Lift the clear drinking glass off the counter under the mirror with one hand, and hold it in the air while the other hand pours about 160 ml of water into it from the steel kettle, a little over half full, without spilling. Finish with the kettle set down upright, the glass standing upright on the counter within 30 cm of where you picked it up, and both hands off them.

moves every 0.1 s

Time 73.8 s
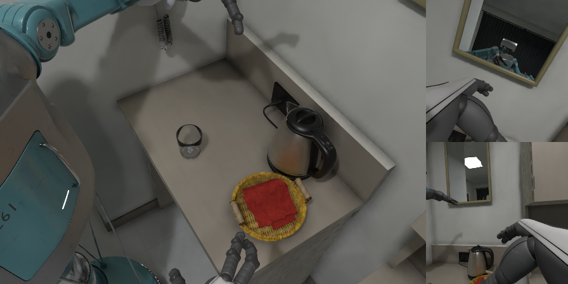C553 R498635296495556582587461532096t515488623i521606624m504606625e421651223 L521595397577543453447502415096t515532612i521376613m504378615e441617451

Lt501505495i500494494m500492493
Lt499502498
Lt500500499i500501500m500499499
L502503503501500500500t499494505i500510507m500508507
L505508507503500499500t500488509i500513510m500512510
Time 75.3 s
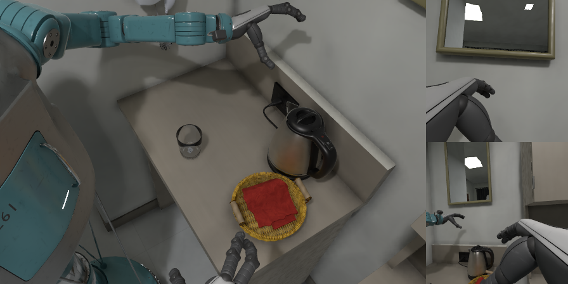C553 R498635296495556582587461532096t515488623i521606624m504606625e421652223 L542632419581553475447549430096t515517619i521389620m504386620e426640444

L519545501525498502500e511513488
L516542492526498505500t500503499e516513486
L512535483525497509500e521509487
L509529475524497513500
L507522471521497517500
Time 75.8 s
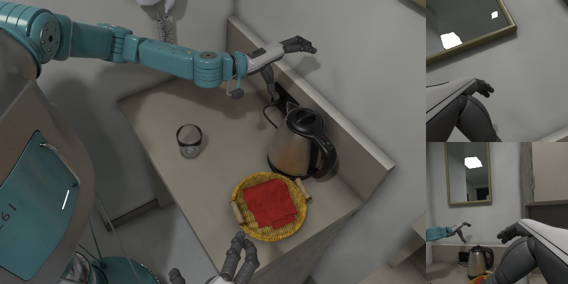C553 R498635296495556582587461532096t515488623i521606624m504606625e421651223 L549653415574566506442569456096t515523617i521383618m504383619e435646437

L506519469517497520500
L506515471514498523500
L507512475511498526500
L510510482507499527500
L512510488504500527500
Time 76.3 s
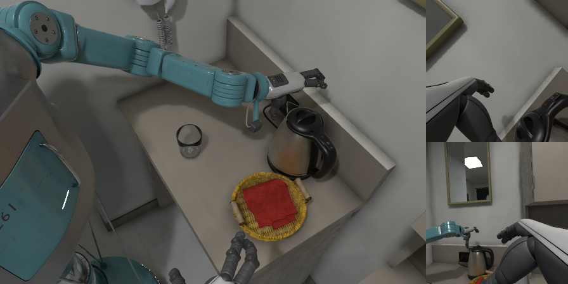C553 R498635296495556582587461532096t515488623i521606624m504606625e421651223 L552662402540587528418548469096t515523617i521383618m504383619e454646425

L515510496501501527500
L517511503499502526500
L517510508498502522500
L515509510497501518500
L512507508497501513500
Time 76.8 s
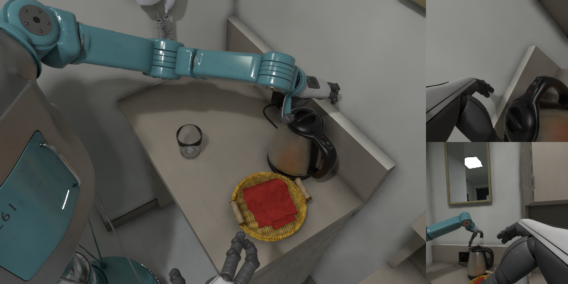C553 R498635296495556582587461532096t515488623i521606624m504606625e421651223 L559668403500596527405508471096t515523617i521383618m504383619e470639414

L508505506498501508500
L504503504499500504500
hold
hold
hold
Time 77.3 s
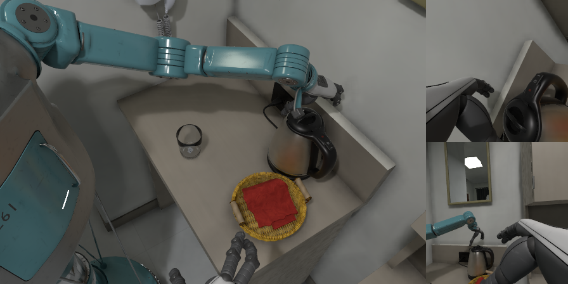C553 R498635296495556582587461532096t515488623i521606624m504606625e421651223 L560669405492597525404500472096t515523617i521383618m504383619e474636412

L500504500
L500509500
L500516500
L500521500
L500522500
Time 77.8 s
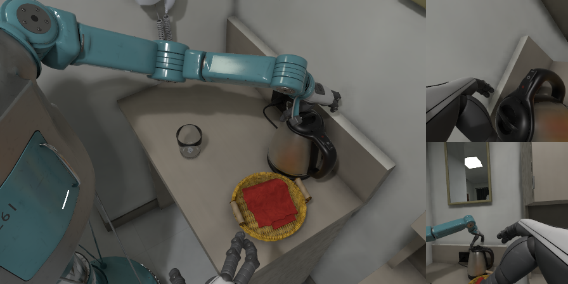C553 R498635296495556582587461532096t515488623i521606624m504606625e421651223 L560676405493597525404500471096t515523617i521383618m504383619e472638411

L500520500
L500518500
L500515500
L500512500
L500510500
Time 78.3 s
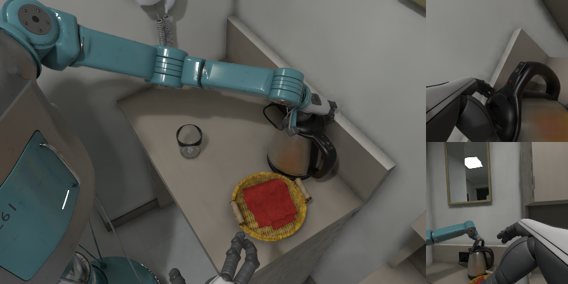C553 R498635296495556582587461532096t515488623i521606624m504606625e421651223 L560684405493597525404500471096t515523617i521383618m504383619e471641409

hold
hold
hold
Lt500494503i500506504m500506504
Lt500489506i500511507m500512506
Lt500489506i500513507m500513506
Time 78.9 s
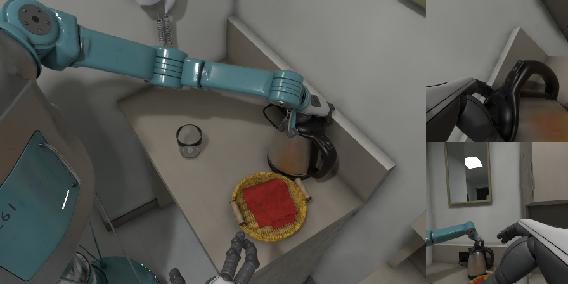C553 R498635296495556582587461532096t515488623i521606624m504606625e421651223 L560685405493597525404500471096t515516621i521390622m504391624e471641409

Li500514505m500513503
Lt500491502i500504501m500511501
Lt501500500i500499500m500512500
Lt500493502i500502501m500501500
Lt500482504i499512504m500505501
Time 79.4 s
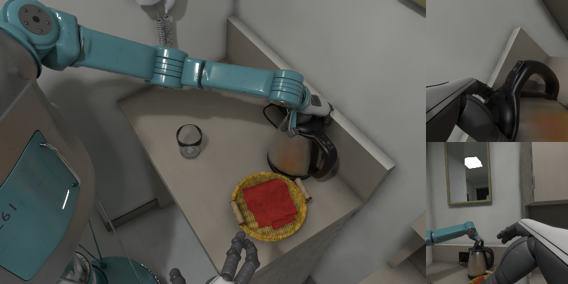C553 R498635296495556582587461532096t515488623i521606624m504606625e421651223 L561685405493597525404500471096t515512623i521392623m504398625e471641409

L499501499t500469504i499522505m500509501
Lt500468504i499524505m500512501
Lt500466503i500526505m501515500
hold
hold
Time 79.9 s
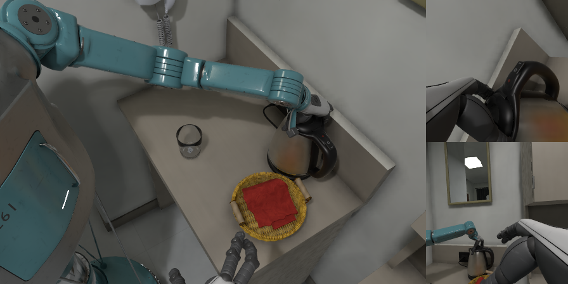C553 R498635296495556582587461532096t515488623i521606624m504606625e421651223 L561685405493597525404501471096t515509624i521396625m504399626e471641409

L499500500t501466503
L500497500
L500495499
L500492499
L500490499
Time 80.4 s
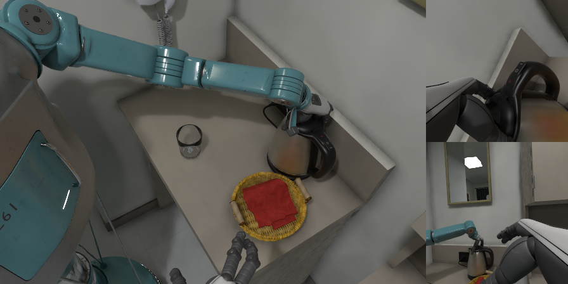C553 R498635296495556582587462532096t515488623i521606624m504606625e421651223 L560684405492597524404499471096t515509624i522397625m505399626e471641409

L500489500e502494505
Le501495505
Lt500465503i498519503
L501495500
hold
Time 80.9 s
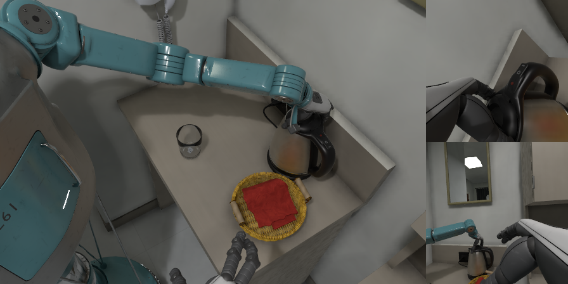C553 R498635296495556582587462532096t515488623i521606624m504606625e421651223 L560682405491597524404498471094t515510624i522400626m505401626e472639410

hold
L501486500
L501478500
L499481500t502464503i498516502m499514499
L498496499t502486498i500510499m499506499
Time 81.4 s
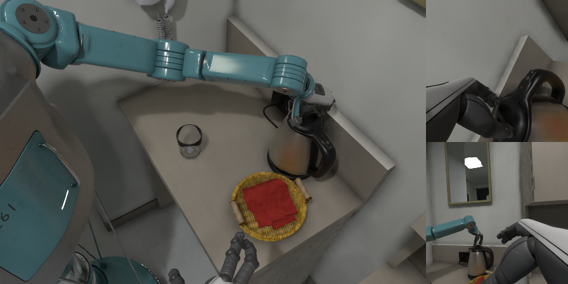C553 R498635295495556582587461532096t515488623i521606624m504606625e421651223 L560675405493597525404500471047t515477627i520417628m504413625e473638411

Lt500512497i501503497m499509500
Lt500517496i501497497m500501500
Lt500524496i500489498m500494500
Lt500515498i500488499m500490500
Lt500507500
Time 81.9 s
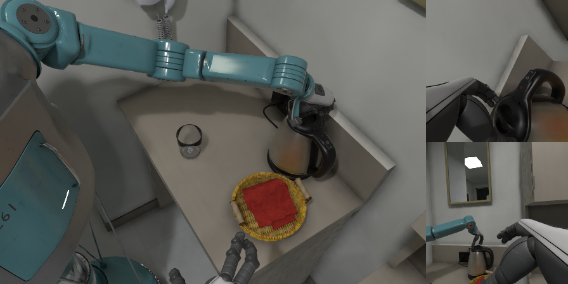C553 R498635296495556582587461532096t515488623i521606624m504606625e421651223 L561676405493597525404500471073t515499623i521410625m504411625e473638411

L500500500t500500501
L500498500500501499500i500499500
L501496499501502496500
L501493500501503493500
L501490500502505490500
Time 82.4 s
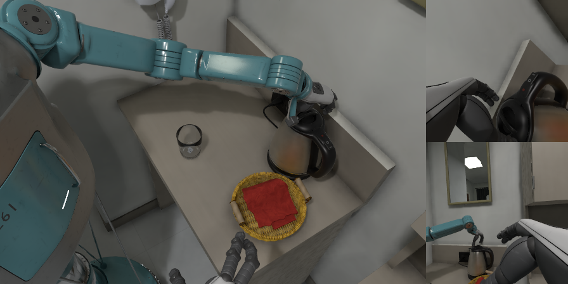C553 R498635296495556582587461532096t515488623i521606624m504606625e421651223 L561673405501597526404508475074t515498624i521408625m504409625e471639413

L502487499503506486500
L502487497504508483500
L502489495504509482500
L502492494505508482500
L503495493505508481500
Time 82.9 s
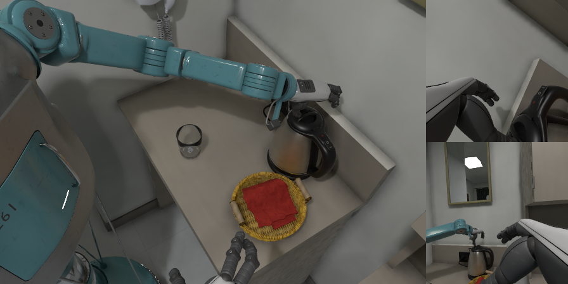C553 R498635296495556582587461532096t515488623i521606624m504606625e421651223 L564667403535589531408539490074t515498624i521408625m504409625e462642421

L502499492506508481500
L502503490507507481500
L502504487508506482500
L502504480510504483500
L503503474513501485500
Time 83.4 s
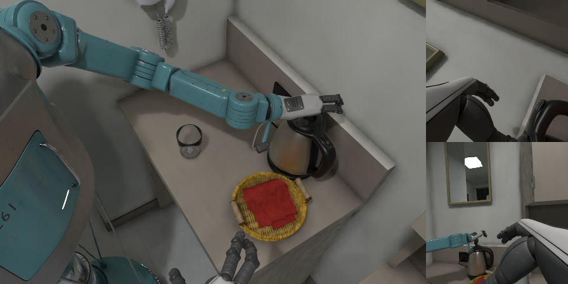C553 R498635296495556582587461532096t515488623i521606624m504606625e421651223 L566668397562570536424565506074t515498624i521408625m504409625e455650420

L504502468514496491500
L505499466514490500500
L506496468512486507500
L507496473509485512500e528493455
L507496479506485514500
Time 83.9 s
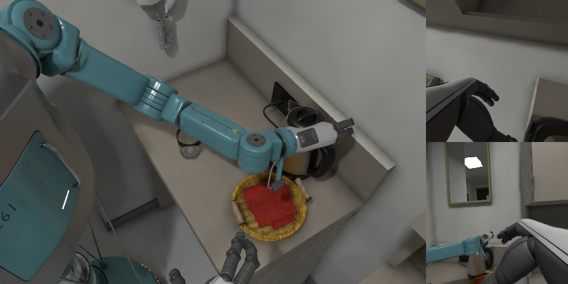C553 R498635296495556582587461532096t515488623i521606624m504606625e421651223 L568667380549561562420559506074t515498624i521408625m504409625e464654397

L507496483504486515500
L507497484504486516500
L507497486503486516500
L507497488502487514500
L507497491502489512500
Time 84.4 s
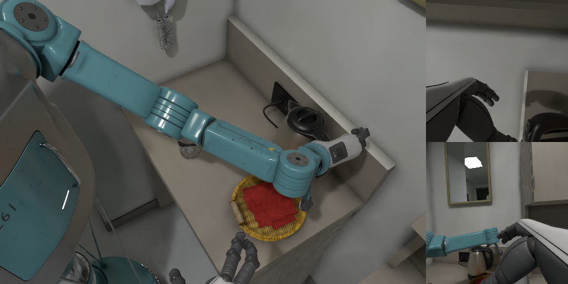C553 R498635296495556582587461532096t515488623i521606624m504606625e421651223 L571665373515565574408536487074t515498624i521408625m504409625e477641374

L505498494501492510500
L503499496501494507500
L501500498500497504500
hold
hold
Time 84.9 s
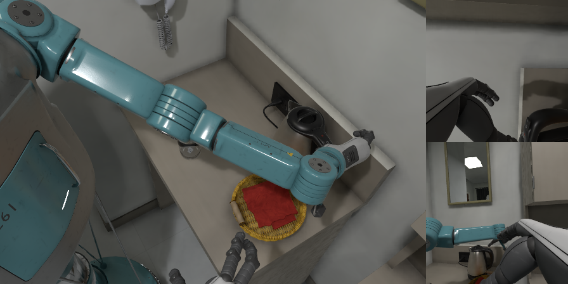C553 R498635296495556582587461532096t515488623i521606624m504606625e421651223 L571665372504565576406528481074t515498624i521408625m504409625e482630363

hold
hold
Li500499500
Lt519489502i501490498m500495501
Lt547464493i502475492m500478500
Lt556438476i504457479m500456491
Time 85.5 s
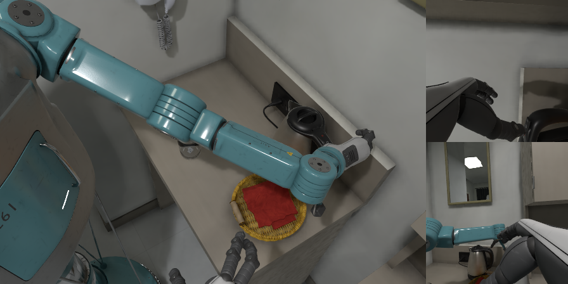C553 R498635296495556582587461532096t515488623i521606624m504606625e421651223 L571665372504565576406528481071t546480624i522393621m504396626e482630364

Lt536422458i505458474m501449480
Lt497426454i504474481m501461478
Lt482452468i502490490
Lt484478485m500494494
Lt492494497i499509506m500503503
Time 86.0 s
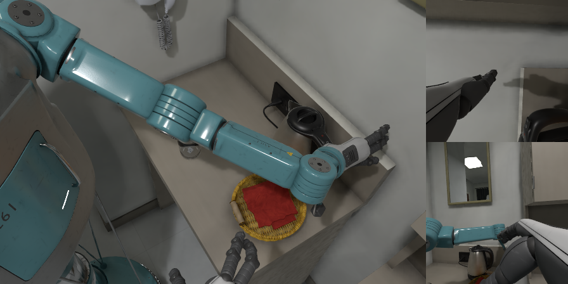C553 R498635296495556582587461532096t515488623i521606624m504606625e421651223 L571665372504565576406528481029t559398575i527359599m505349604e482630364

Lt501501500i498531514m500523514
Lt503504504i497551510m500548514
Lt505506505i498548499m500557503
Lt506505503i499530494m500542496
hold
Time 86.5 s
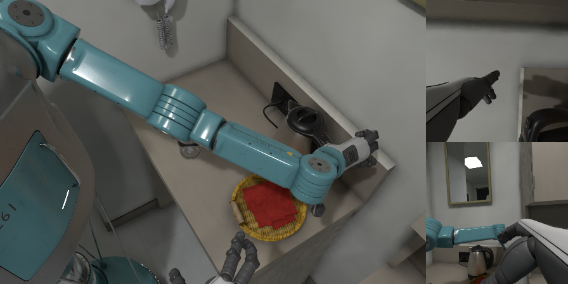C553 R498635296495556582587461532096t515488623i521606624m504606625e421651223 L571665372504565576406528481000t563403579i524416606m505411614e482630364

Lt503502501i499505498m500508496
Lt501501501
R500501500 Lt500501501i500502499
R500506500e500506500 L501506500e501505498
R500514500e501515499 L501515500e501516498
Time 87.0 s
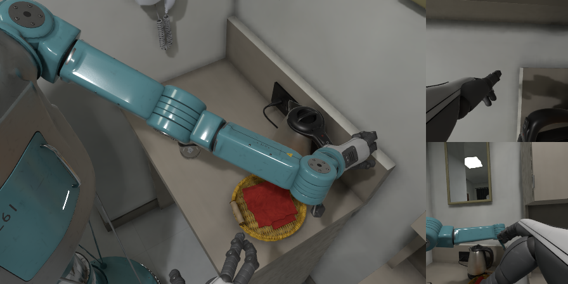C553 R498637296495556582587461532096t515488623i521606624m504606625e421652223 L571667372503565576406528481000t564404580i523420605m505416611e482631363

R501522500e501521499 L500523500e500525499
R501527500e499523499 L500527500e500525498
R500523500e499521499 L500523500e501523499
R500519500e501519498 L500519499e501523500
R500517500e502519497 L500517500e501525501
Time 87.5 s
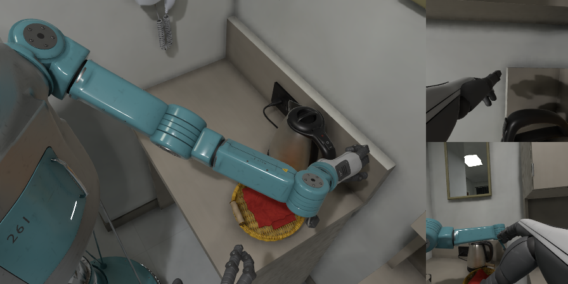C553 R498649296495556582587461532096t515488623i521606624m504606625e421663223 L571679372503565576406528481000t564404580i523420605m505416611e481643363

R500516500e502519497 L500516500e500527502
R500510500e504516496 L500510500e500526503
Le500514501
R499500500
hold
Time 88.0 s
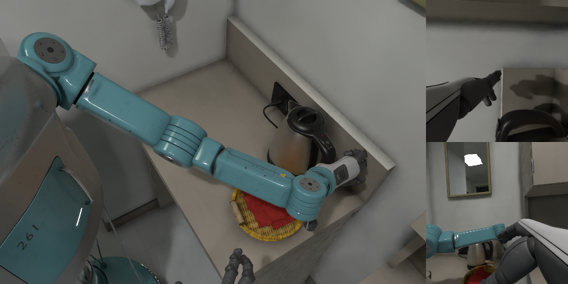C553 R498652296495556582587461532096t515488623i521606624m504606625e422669222 L572682372504565576406528481000t564404580i523420605m505416611e481653364

hold
L500501500
hold
L500503503501500500500
L501505507502500501500
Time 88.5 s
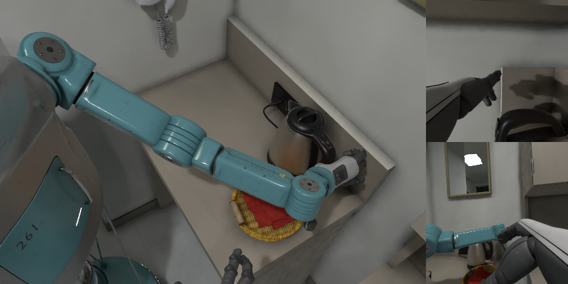C553 R498652296495556582587461532096t515488623i521606624m504606625e422669222 L571683373504565576406528481000t564404580i523420605m505416611e481653364

L502510512504501502500
L504513515505502503500
L503515517505503503500
L503514517505503502500
L502514517504502502500
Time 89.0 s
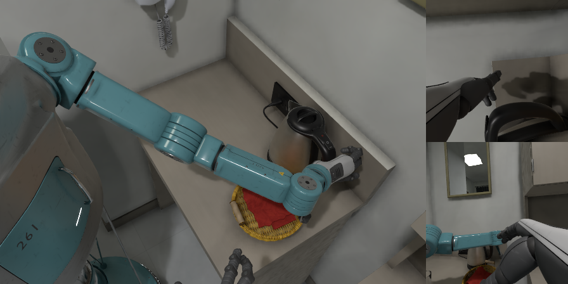C553 R498652296495556582587461532096t515488623i521606624m504606625e422669222 L573689381504558582404525487000t564404580i523420605m505416611e482654367

L501512516504500502500
L499511514503500502500
L499510513503500502500
L497510512502500501500
L497507510502500500500
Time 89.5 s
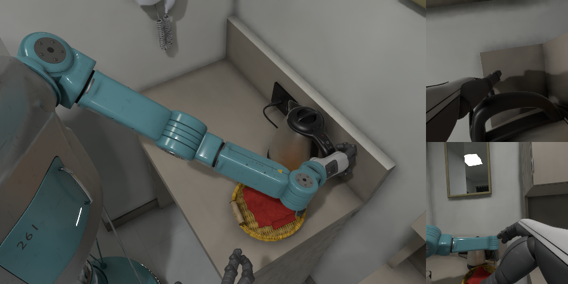C553 R498652296495556582587461532096t515488623i521606624m504606625e422669222 L572695388502553584403523488000t564404580i523420605m505416611e482654369

L496507509
L497505507
L498503504500500501500
hold
hold
hold
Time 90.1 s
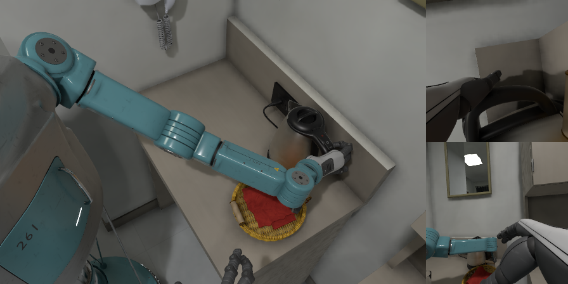C553 R498652296495556582587461532096t515488623i521606624m504606625e422669222 L571696391502553585403522488000t564404580i523420605m505416611e480657372

Li499513493m500514492
hold
Li499512492m500514492
Li500510491m500512490
Li500509491m500511490
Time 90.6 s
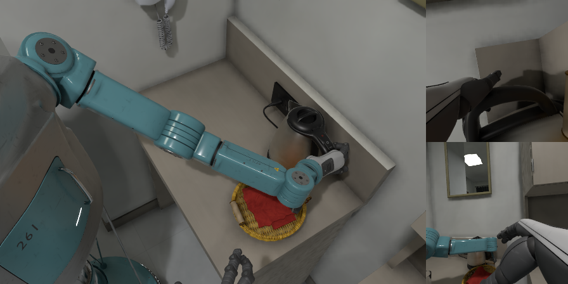C553 R498652296495556582587461532096t515488623i521606624m504606625e422669222 L571696391502553585403522488000t564404580i522434596m505433601e480657372

Li500508490m500509489
L500500499i500498502m500507489
Lm500507489
Lm500507488
Li500501498m500501499
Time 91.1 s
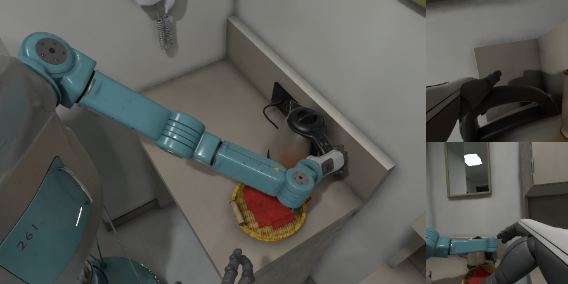C553 R498653296495556582587461532096t515488623i521606624m504606625e422669222 L571697391502553585403522488000t565404580i523436595m505447583e480657372

Lt499499500i500503497m500501498
Lt499500500i500503497m500501498
Li500504496
Li500504495m500502495
Lt501500500i500504495
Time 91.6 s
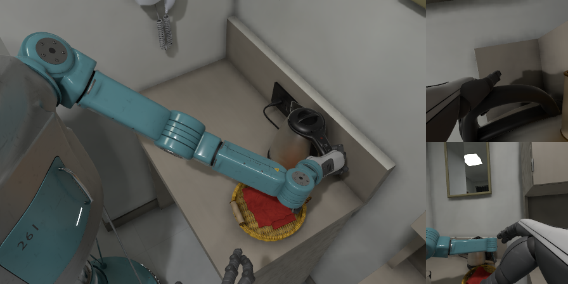C553 R498653296495556582587461532096t515488623i521606624m504606625e422669222 L572697391502553585403522488000t564404580i523442588m505448583e480657372

Li500503496m500502495
Li500503496
Li500503496m500502495
Li500502496
Li500502496m500502495
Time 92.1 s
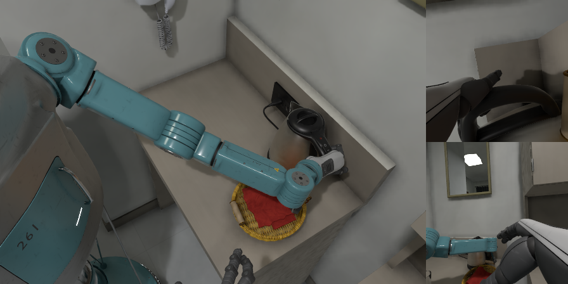C553 R498653296495556582587461532096t515488623i521606624m504606625e422669222 L571697391502553585403522488000t566405580i522446583m505450581e480657372

Li500502496
Li500502496
L499498500i500502496m500502495
hold
Li500502496m500501496
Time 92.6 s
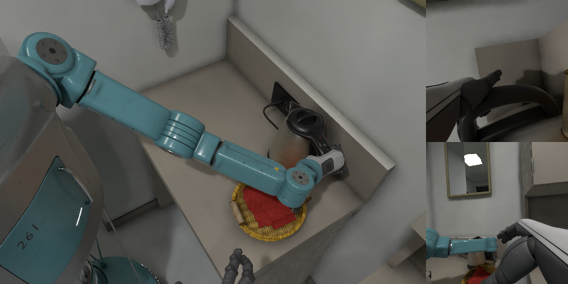C553 R498653296495556582587462532096t515488623i521606624m504606625e422669222 L571696391502553585403522488000t566405579i522447581m505451580e480657372

hold
Li500501497
L499498499i500501497
L498496500502500500500
L497493501
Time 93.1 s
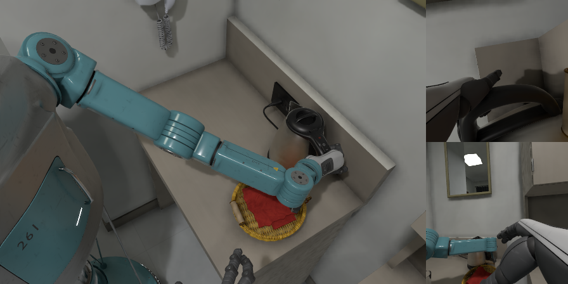C553 R498653296495556582587462532096t515488623i521606624m504606625e422669222 L571696391502552585403522489000t566404579i522448581m505451580e480658372

L496490502503500501500m500501496
L496488502504500501500
L496488502504500501500m500501496
L496488502504500501500i500501496m500501496
L496485501504500501500i500502496
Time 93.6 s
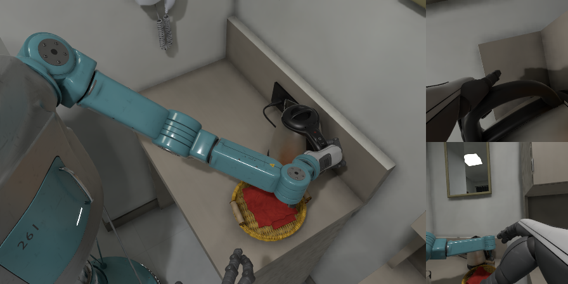C553 R498653296495556582587462532096t515488623i521606624m504606625e422669222 L569691393501548588403521490000t564403579i522449581m505453583e478661376

L495485500504500501500m500501495
L496487501504500502500i500501495m500500491
L496487502504500502500i500501494
L496488502504500502500
L496489501504500501500i500501494m500499490
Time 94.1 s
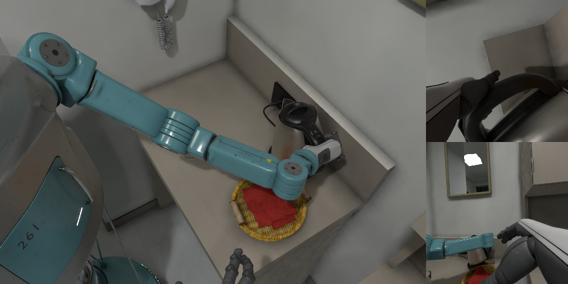C553 R498653296495556582587462532096t515488623i521606624m504606625e422669222 L567686394501544590402519491000t563402579i522450580m505454584e477663379

L497492500504499501500i500501495
hold
Li500501495
hold
hold
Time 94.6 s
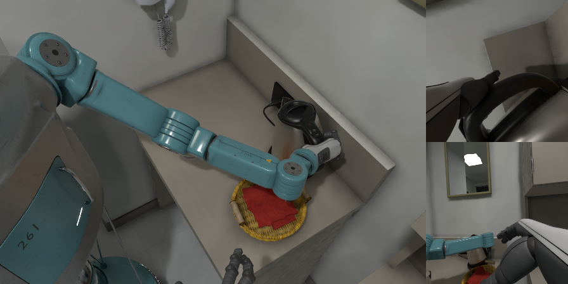C553 R498653296495556582587462532096t515488623i521606624m504606625e422669222 L567685395500542591402520491000t563402579i522451580m505454584e477663379

L498494500501501502500
L496491502501501503500
L493487506501501504500
L490483508501501505500
L484482506501501506500
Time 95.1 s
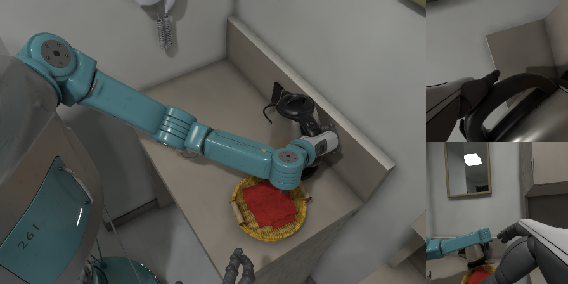C553 R498653296495556582587462532096t515488623i521606624m504606625e422669222 L564681397500544590401515493000t563402579i522451580m505454585e475665383

L478483501501501506500
L471489494
L466494488501500503500
L463498485501500503500
L463498484501500503500
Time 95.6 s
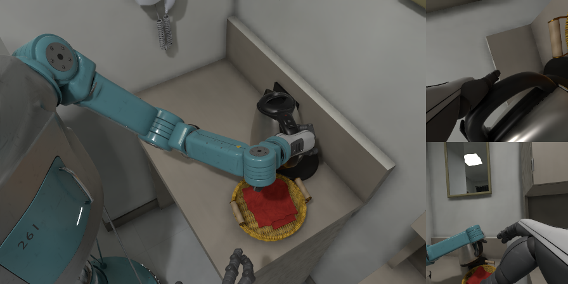C553 R498653296495556582587462532096t515488623i521606624m504606625e422669222 L547678394499545589401509494000t563403579i522451580m505454585e467673389

L464498484e485512504
L465498484502500502500i500501494e485511501
L466498484e481514492
L467498483502499502500e480514488
L468498482502499502500
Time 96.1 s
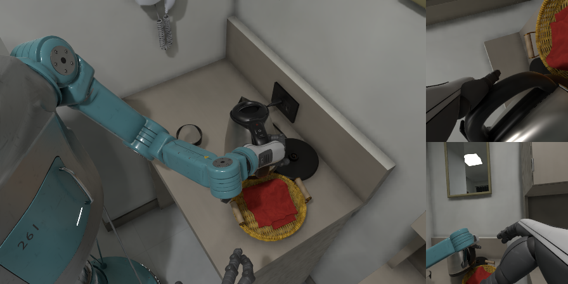C553 R498653296495556582587462532096t515488623i521606624m504606625e422669222 L529679386499545589400507495000t564403579i522452580m505454585e456680387

L469497483502500502500
L469498483
L469498482
L470498481
L470498483502500501500e483508490
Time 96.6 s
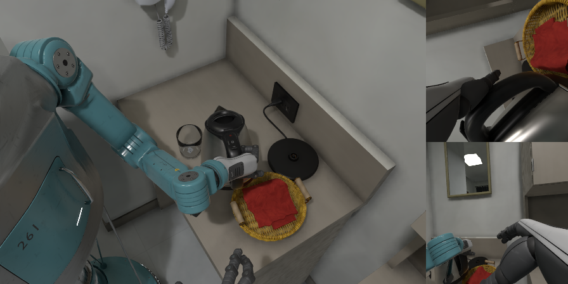C553 R498653296495556582587462532096t515488623i521606624m504606625e422669222 L513679378499545589400507495000t564403578i522452580m505454585e448685385

L472500484e477510486
L474502486502500501500e475509484
L479504488e476508485
L482507490
L485508492
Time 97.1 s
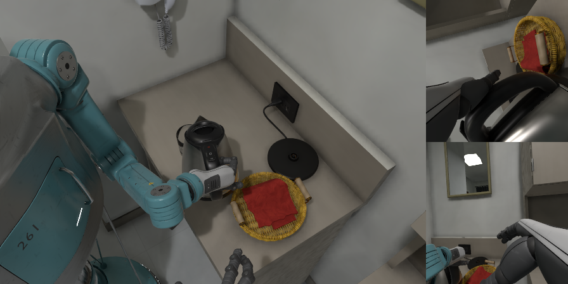C553 R498653296495556582587462532096t515488623i521606624m504606625e422669222 L501683372499546589400507496000t564403578i522452580m505454585e436689378

L487508493e483503495
L490506494e483503492
L493504496e487502493
Le493501496
L499498499
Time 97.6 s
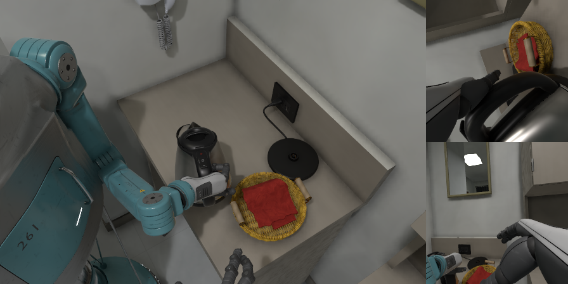C553 R498653296495556582587462532096t515488623i521606624m504606625e422669222 L498686370499545589400507496000t564403578i522452580m505454585e429690375

L499497499503500502500
hold
hold
L498500499502499501500
L496503500502497501500
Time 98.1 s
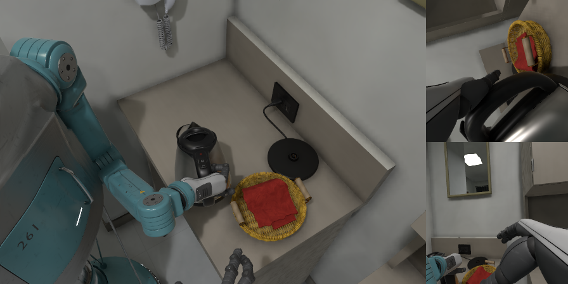C553 R498653296495556582587462532096t515488623i521606624m504606625e422669222 L497687370498544590400506495000t564403578i522452580m505454585e429690375

L495506500503496502500
L496508499503496503500
L498508498503497503500
L500507498503498503500
L502506496502500502500
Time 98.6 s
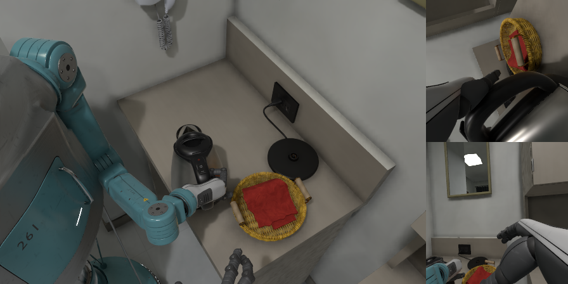C553 R498653296495556582587462532096t515488623i521606624m504606625e422669222 L496691370492542590401503489000t564403578i522452580m505454585e428690374

L503506494502501500500
L503506492501501499500i501501494
L502507491501501499500
L502508491500502499500e502500500
L502508492500502498500i500501494e504500503
